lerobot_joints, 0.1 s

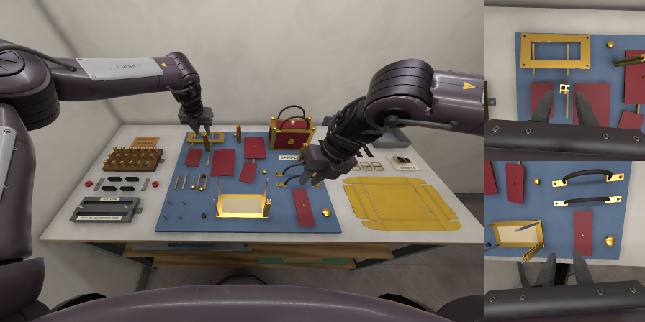R joints 130 57 -119 126 -72 23 -23, 397 -191 183, 1 17 -99, 3 -99 -17, 26. L joints 113 19 -128 70 -57 20 -40, 664 159 138, 26 -3 -97, -8 -100 1, 36. Torso joints 741. Base. Head 0 50. Camera 134 -2 587, 64 0 -77, 0 -100 0
{"right_j1.pos": 130.5, "right_j2.pos": 57.3, "right_j3.pos": -119.3, "right_j4.pos": 126.2, "right_j5.pos": -72.4, "right_j6.pos": 23.0, "right_j7.pos": -23.0, "right_grip.pos": 24, "left_j1.pos": 113.2, "left_j2.pos": 19.2, "left_j3.pos": -128.0, "left_j4.pos": 70.0, "left_j5.pos": -57.2, "left_j6.pos": 19.7, "left_j7.pos": -40.4, "left_grip.pos": 32, "t1.pos": 740.9, "forward.pos": 0.0, "left.pos": 0.0, "turn_left.pos": 0.0, "pan.pos": 0.1, "tilt.pos": 49.9}

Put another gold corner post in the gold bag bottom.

{"right_j1.pos": 131.7, "right_j2.pos": 61.3, "right_j3.pos": -120.4, "right_j4.pos": 124.4, "right_j5.pos": -73.9, "right_j6.pos": 24.0, "right_j7.pos": -10.8, "right_grip.pos": 24, "left_j1.pos": 112.1, "left_j2.pos": 19.3, "left_j3.pos": -126.5, "left_j4.pos": 68.9, "left_j5.pos": -58.1, "left_j6.pos": 18.7, "left_j7.pos": -42.7, "left_grip.pos": 32, "t1.pos": 742.0, "forward.pos": 0.0, "left.pos": 0.0, "turn_left.pos": 0.0, "pan.pos": 0.1, "tilt.pos": 49.9}
